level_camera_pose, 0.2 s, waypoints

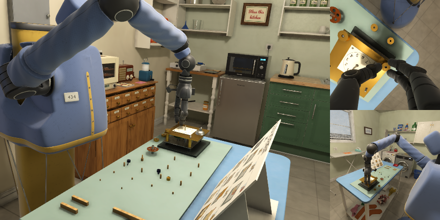R 104 368 1191, -1 100 0, -12 0 99, 12, tips 0 -19 176, 15 16 178, -15 16 177. Base. Camera 472, 2 26 96, 100 -8 0
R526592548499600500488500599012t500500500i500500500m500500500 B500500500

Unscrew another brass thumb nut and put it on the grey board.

R526592548499600500447500585000t500508497i500495499m500495498
